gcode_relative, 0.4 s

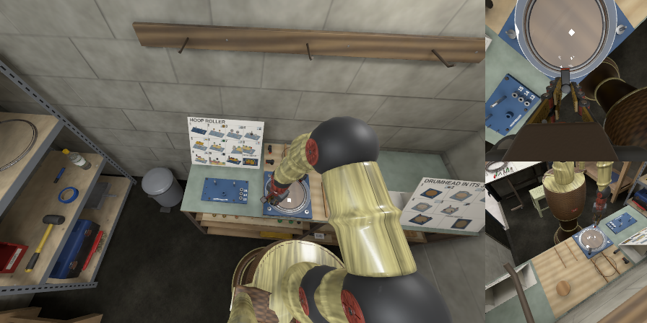R 385 109 860, 1 -1 -100, -64 -77 0, 20. Base. Camera 42 205 1811, 49 9 -87, 17 -98 0

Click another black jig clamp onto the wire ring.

G91 G1 X-10.7 Y9.5 Z-10.6 A0.0 B0.0 C0.0 S10.6
